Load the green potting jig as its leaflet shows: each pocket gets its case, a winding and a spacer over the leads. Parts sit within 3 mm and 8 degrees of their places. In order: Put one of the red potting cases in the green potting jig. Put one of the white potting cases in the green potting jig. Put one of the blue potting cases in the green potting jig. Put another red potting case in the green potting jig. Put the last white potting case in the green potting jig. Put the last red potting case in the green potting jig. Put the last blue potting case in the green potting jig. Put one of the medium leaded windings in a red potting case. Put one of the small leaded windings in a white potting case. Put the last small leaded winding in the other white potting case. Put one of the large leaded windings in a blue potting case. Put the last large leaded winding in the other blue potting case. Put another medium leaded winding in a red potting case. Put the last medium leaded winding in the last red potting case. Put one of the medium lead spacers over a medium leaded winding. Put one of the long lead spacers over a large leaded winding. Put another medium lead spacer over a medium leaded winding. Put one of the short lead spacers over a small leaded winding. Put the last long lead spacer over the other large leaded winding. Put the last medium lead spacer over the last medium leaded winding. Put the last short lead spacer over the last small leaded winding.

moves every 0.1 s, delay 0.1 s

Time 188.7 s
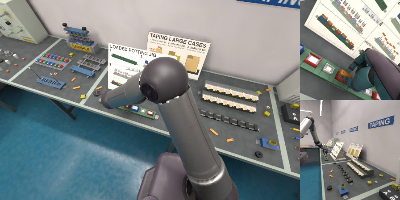C557 R465669356501600501534499594002t515533624i516557626m506544571r490540563l478539557e508552297 E520557

hold
hold
hold
hold
Rt500502500i500497499
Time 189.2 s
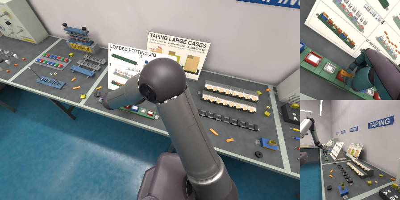C557 R465671356500600501535499594002t515533624i516557626m506544571r490540563l478539557e507553297 E520557

Rt499500500i500499500
Rt500498500i500502500
Rt501496500i500504500
Rt501496500i500505500
Rt500498500i499506500m500500501r500500501l500500501
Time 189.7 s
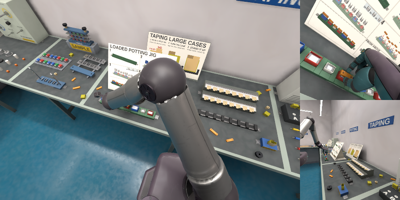C557 R465671356500600501535499594008t515529625i516560626m506544571r490540563l478539557e507553297 E520557

Rt500501500m500500502r500500502
Rl500500502
R501494498t500498500i500503500m500500502r500500502l501500501
R504484498l501500501
R514475495500501500500
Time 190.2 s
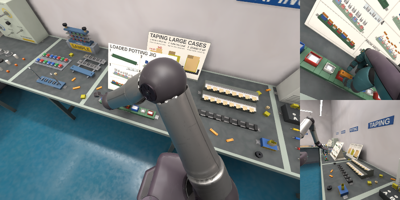C557 R465669356501600501534499594012t515528625i515565626m506544574r490540566l479539559e508552296 E520557

R531470490500503500500
R548475484500505500500e527472477
R560484480500507500500e527473475
R567494478500507500500e526477476
R570498477500508500500e526480478
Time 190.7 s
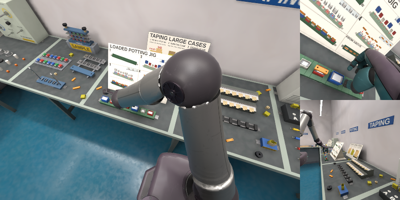C557 R486659350500600501541499591013t515527625i516566626m506544574r490540566l479539559e520540287 E520557

R571499477499508500500e525482479
R570499477499508500500
R570499477499508499500
R570500477500508499500
R570500477500508500500
